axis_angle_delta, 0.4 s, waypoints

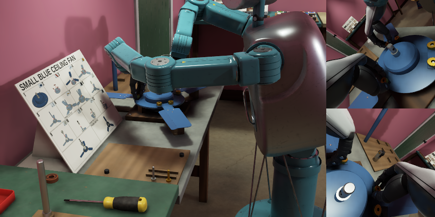R 502 -87 78, 0 0 -100, 49 -87 0, 15, tips 14 31 125, 24 61 125, 5 61 125. L 609 13 78, 0 0 -100, 22 98 0, 15, tips 16 -30 124, 24 -61 125, 6 -60 125. Base. Camera 146 1512 616, 22 -91 -36, -97 -23 -2

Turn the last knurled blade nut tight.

right position: 0.0 0.0 0.0; rotation: 0.00 0.00 1.00 39.4; gripper: 1.9; thumb: 0.0 -0.2 -0.1; index: 0.0 0.2 0.0; middle: 0.0 0.1 0.0
left position: -0.1 0.0 -0.1; rotation: 0.01 0.01 1.00 39.3; gripper: 1.7; thumb: 0.0 -0.1 -0.1; index: 0.0 -0.1 0.0; middle: 0.0 -0.1 0.0
base: 0.0 0.0 0.0
